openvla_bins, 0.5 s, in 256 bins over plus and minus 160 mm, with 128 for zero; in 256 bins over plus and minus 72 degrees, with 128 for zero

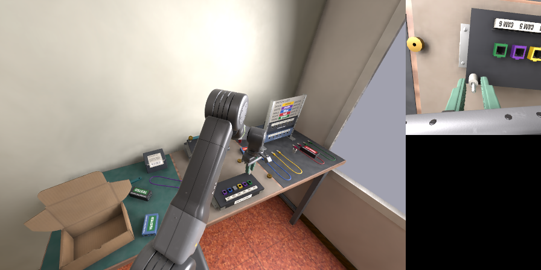R 255 189 889, 0 82 57, -82 33 -47, 24. Base. Camera 731, 0 -82 -57

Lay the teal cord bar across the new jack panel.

68 92 99 128 118 121 55 128 128 128
